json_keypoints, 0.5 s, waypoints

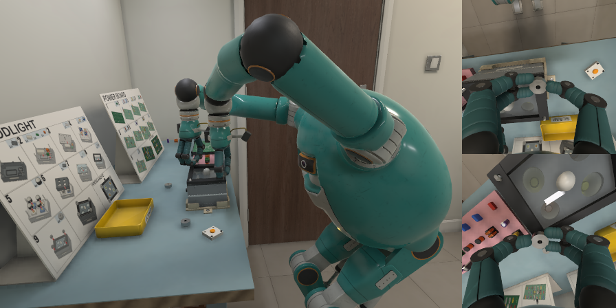R 511 -60 91, 0 0 -100, 48 88 0, 16, tips 0 -18 129, 12 15 130, -12 15 130. L 421 71 91, -1 0 -100, 18 98 0, 15, tips 0 17 130, 12 -15 130, -12 -15 131. Base. Camera 437 776 365, -6 -96 -28, -100 7 -3
{"right": {"points": [511.1, -60.2, 210.7, 502.4, -75.6, 90.7, 519.5, -44.4, 90.7], "thumb": [0.0, -17.6, 129.4], "index": [11.5, 15.2, 129.5], "middle": [-11.5, 15.0, 130.1]}, "left": {"points": [421.4, 71.0, 211.1, 423.9, 88.0, 91.0, 417.7, 53.5, 91.1], "thumb": [0.0, 17.3, 129.8], "index": [11.5, -14.8, 130.2], "middle": [-11.5, -15.0, 130.5]}, "base": [0.0, 0.0, 0.000]}

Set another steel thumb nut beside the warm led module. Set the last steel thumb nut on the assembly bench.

{"right": {"points": [512.0, -59.8, 212.8, 506.9, -68.7, 92.8, 517.1, -50.5, 92.8], "thumb": [0.0, -14.2, 127.3], "index": [11.5, 14.4, 129.5], "middle": [-11.5, 13.3, 129.2]}, "left": {"points": [421.0, 70.0, 212.5, 422.4, 79.7, 92.4, 418.6, 59.6, 92.5], "thumb": [0.0, 14.2, 127.7], "index": [11.5, -12.8, 129.2], "middle": [-11.5, -14.0, 130.0]}, "base": [-0.1, 0.0, 0.000]}
